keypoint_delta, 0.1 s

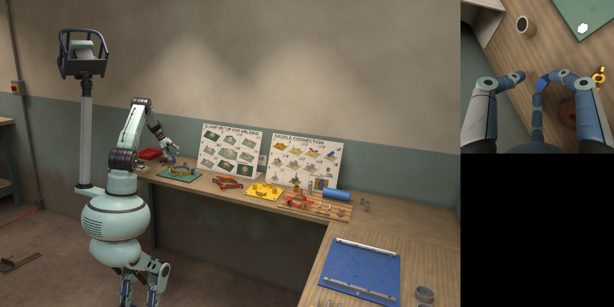R -365 790 2208, 53 85 -4, -85 53 7, 45, tips 0 -30 146, 26 15 146, -26 15 146. Base. Camera 1685, 1 32 95, 100 -3 0

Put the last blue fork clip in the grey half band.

R505508499499499501499499501t500500500i500501500m500500500 B500500500
